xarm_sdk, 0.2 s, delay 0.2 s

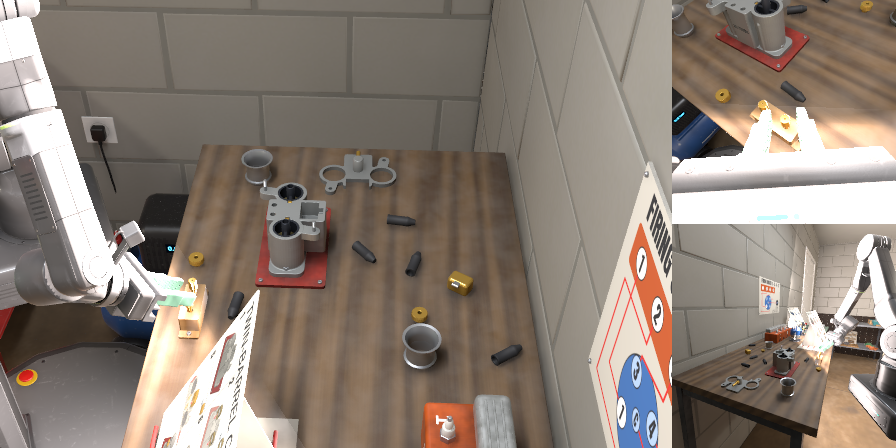R 236 -326 78, 75 21 -63, 26 -96 0, 28. Base. Camera 116 -1260 1028, 28 69 -67, 93 -37 0
arm.set_servo_cartesian([235.9, -325.7, 78.5, -179.6, -51.1, 14.9])
arm.set_gripper_position(217)
base.move(0.0, 0.0, 0.0)

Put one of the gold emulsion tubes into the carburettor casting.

arm.set_servo_cartesian([244.6, -322.8, 59.0, -179.6, -51.1, 14.9])
base.move(-0.3, -0.1, 0.0)
